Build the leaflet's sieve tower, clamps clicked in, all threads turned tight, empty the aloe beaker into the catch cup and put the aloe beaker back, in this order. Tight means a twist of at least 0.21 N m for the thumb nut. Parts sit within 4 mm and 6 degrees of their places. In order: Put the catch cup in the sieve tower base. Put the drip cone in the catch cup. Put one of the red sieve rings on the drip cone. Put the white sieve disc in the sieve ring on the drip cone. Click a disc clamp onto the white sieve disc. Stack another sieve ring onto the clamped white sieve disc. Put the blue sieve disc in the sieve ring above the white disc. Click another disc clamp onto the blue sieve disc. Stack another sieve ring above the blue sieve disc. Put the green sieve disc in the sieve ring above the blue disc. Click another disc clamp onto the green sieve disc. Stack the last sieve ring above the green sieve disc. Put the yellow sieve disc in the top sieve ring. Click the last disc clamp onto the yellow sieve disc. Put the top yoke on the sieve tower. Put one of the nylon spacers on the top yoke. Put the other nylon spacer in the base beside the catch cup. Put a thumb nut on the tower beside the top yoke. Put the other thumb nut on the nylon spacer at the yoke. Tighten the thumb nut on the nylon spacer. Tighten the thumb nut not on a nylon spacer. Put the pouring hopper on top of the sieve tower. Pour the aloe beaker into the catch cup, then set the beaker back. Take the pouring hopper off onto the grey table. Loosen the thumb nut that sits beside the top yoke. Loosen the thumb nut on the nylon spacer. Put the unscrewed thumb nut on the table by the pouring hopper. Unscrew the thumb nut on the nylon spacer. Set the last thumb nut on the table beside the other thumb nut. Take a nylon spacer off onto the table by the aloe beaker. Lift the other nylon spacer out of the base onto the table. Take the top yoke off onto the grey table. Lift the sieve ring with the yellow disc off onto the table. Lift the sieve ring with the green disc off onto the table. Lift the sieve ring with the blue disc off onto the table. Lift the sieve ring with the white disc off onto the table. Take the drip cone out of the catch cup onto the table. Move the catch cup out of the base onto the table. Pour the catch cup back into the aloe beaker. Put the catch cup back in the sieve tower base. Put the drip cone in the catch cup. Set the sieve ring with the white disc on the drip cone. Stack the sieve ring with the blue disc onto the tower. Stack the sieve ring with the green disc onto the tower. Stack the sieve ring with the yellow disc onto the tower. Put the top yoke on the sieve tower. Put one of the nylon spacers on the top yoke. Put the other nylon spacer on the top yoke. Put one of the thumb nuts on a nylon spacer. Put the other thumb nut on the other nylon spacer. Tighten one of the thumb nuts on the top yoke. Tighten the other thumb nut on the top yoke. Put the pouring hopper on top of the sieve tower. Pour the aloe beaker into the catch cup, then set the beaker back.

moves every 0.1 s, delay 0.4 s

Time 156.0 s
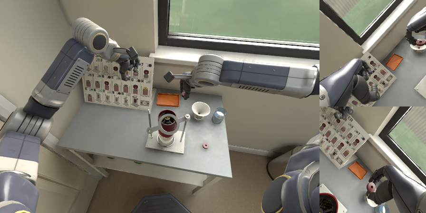C551 R523605355500600501493499600023t515527624i523564625m506565626r490542556l478541551e601544304 L469591367500600500459500409017t517476606i517430607m506457574r490460566l479461559e408581299 E495552

R454497476e454496523
R457502481e455501520
R467504486e464503514
R479503491e475501507
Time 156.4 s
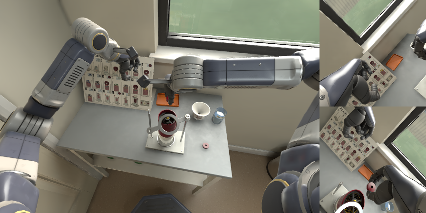C551 R505598341500600501491499600023t515527624i523564625m506565626r490542556l478541551e589539312 L469591367500600500459500409017t517476606i517430607m506457574r490460566l479461559e408581299 E495552

R491501495e489501503
hold
hold
hold
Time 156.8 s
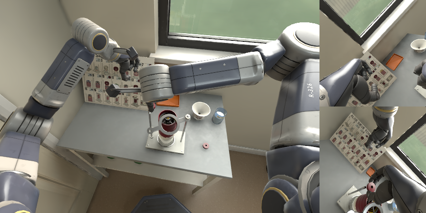C551 R489599334500600500491500600023t515527624i523564625m506565626r490542556l478541551e570538320 L469591367500600500459500409017t517476606i517430607m506457574r490460566l479461559e409581299 E495552

R500500499
hold
hold
hold
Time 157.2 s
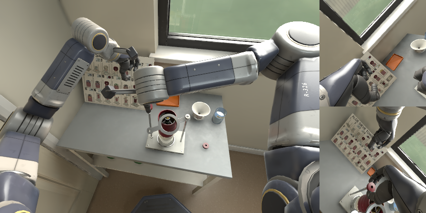C551 R488599334500600500491500600023t515527624i523564625m506565626r490542556l478541551e567538321 L469591367500600500459500409017t517476606i517430607m506457574r490460566l479461559e408581299 E495552

hold
hold
R501500499 L501499499
R502500499
L501499498
L501499498
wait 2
